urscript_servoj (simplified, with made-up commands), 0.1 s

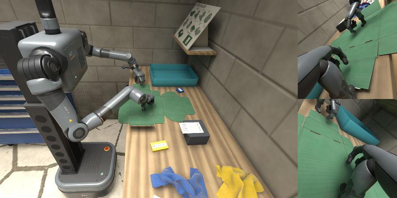R joints 11 13 -39 106 27 -57 -13, 502 56 12, 12 17 -98, 53 82 20, 34, tips 17 12 110, 27 80 112, 6 44 75, -13 40 67. L joints -16 58 1 112 96 -52 -55, 450 333 19, 14 -20 -97, -58 78 -24, 35, tips 16 -10 111, 27 -80 112, 6 -44 75, -13 -40 67. Torso joints 682. Base. Camera 433 -744 662, 8 80 -59, 100 -6 5
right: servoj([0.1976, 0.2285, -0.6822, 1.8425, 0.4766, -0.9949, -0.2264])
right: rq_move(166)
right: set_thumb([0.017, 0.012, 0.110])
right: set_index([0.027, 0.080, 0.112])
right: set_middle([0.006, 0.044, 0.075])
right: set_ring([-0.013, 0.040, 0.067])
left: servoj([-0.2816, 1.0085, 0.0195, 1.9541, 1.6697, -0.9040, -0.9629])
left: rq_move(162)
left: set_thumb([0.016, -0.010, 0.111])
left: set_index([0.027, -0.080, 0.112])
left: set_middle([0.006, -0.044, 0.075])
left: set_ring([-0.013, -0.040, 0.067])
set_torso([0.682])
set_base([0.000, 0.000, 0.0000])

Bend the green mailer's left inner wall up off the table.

right: servoj([0.1857, 0.2281, -0.6841, 1.8134, 0.4875, -0.9553, -0.2444])
right: rq_move(154)
right: set_thumb([0.019, 0.007, 0.114])
right: set_index([0.028, 0.080, 0.112])
right: set_ring([-0.013, 0.040, 0.066])
left: servoj([-0.2767, 0.9997, 0.0188, 1.9570, 1.6824, -0.9028, -0.9643])
left: rq_move(204)
left: set_thumb([0.022, -0.017, 0.108])
set_base([0.000, 0.000, 0.0005])
